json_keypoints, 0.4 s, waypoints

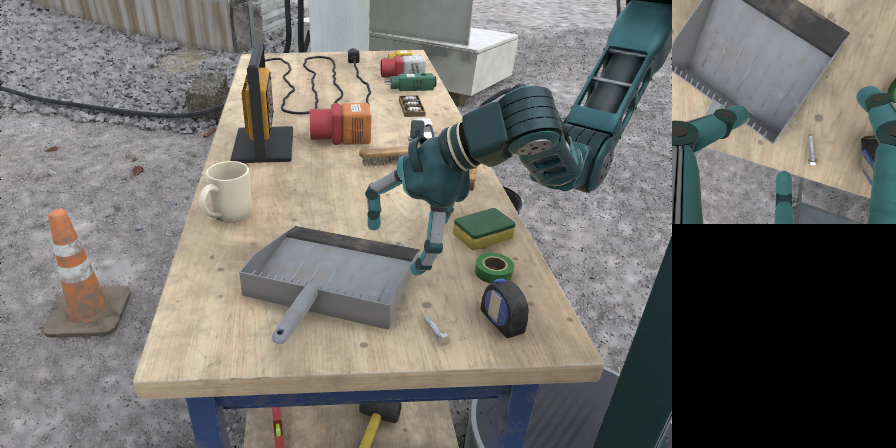R 191 537 135, 31 4 -95, -86 -41 -29, 110, tips 0 -48 153, 73 42 152, -50 29 152. Camera -202 1105 598, 57 -61 -55, -73 -68 -1
{"arm": {"points": [154.0, 532.6, 248.8, 246.7, 564.2, 153.8, 134.5, 510.7, 115.5], "thumb": [0.0, -47.8, 152.8], "index": [72.7, 42.0, 152.4], "middle": [-50.5, 29.1, 152.1]}}

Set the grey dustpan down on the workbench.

{"arm": {"points": [149.5, 533.3, 292.9, 239.0, 562.9, 196.7, 133.3, 512.5, 160.8], "thumb": [0.0, -48.1, 152.8], "index": [68.6, 39.3, 152.6], "middle": [-43.6, 25.5, 153.1]}}
